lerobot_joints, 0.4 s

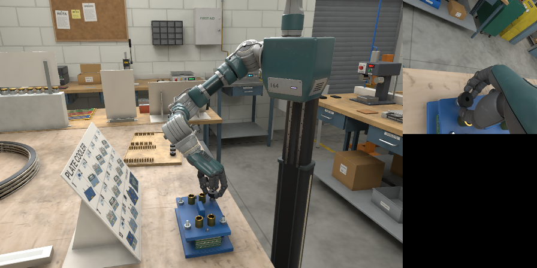R joints 46 31 -59 90 87 -77 -68, 466 -4 90, 2 2 -100, -38 92 1, 26, tips 15 29 125, 24 72 125, 6 67 126, -10 40 66, -22 39 60. Torso joints 874. Base. Camera 1042 529 545, -67 -67 -32, -70 71 0
{"j1.pos": 46.1, "j2.pos": 30.6, "j3.pos": -58.5, "j4.pos": 90.4, "j5.pos": 86.9, "j6.pos": -77.3, "j7.pos": -67.8, "grip.pos": 27, "thumb_x.pos": 15.4, "thumb_y.pos": 29.2, "thumb_z.pos": 124.5, "index_x.pos": 23.8, "index_y.pos": 72.3, "index_z.pos": 125.5, "middle_x.pos": 6.2, "middle_y.pos": 67.3, "middle_z.pos": 126.0, "ring_x.pos": -10.3, "ring_y.pos": 39.8, "ring_z.pos": 65.8, "little_x.pos": -21.7, "little_y.pos": 39.0, "little_z.pos": 59.8, "t1.pos": 873.8, "forward.pos": 0.0, "left.pos": 0.0, "turn_left.pos": 0.0}

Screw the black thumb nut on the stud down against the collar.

{"j1.pos": 47.2, "j2.pos": 29.5, "j3.pos": -59.2, "j4.pos": 88.3, "j5.pos": 88.7, "j6.pos": -80.3, "j7.pos": -73.1, "grip.pos": 6, "thumb_x.pos": 16.6, "thumb_y.pos": 50.8, "thumb_z.pos": 117.1, "index_x.pos": 22.7, "index_y.pos": 59.2, "index_z.pos": 122.6, "middle_x.pos": 6.1, "middle_y.pos": 57.5, "middle_z.pos": 121.4, "ring_x.pos": -10.3, "ring_y.pos": 39.9, "ring_z.pos": 62.8, "little_x.pos": -20.7, "little_y.pos": 39.0, "little_z.pos": 56.8, "t1.pos": 873.8, "forward.pos": -0.2, "left.pos": -0.1, "turn_left.pos": 0.0}
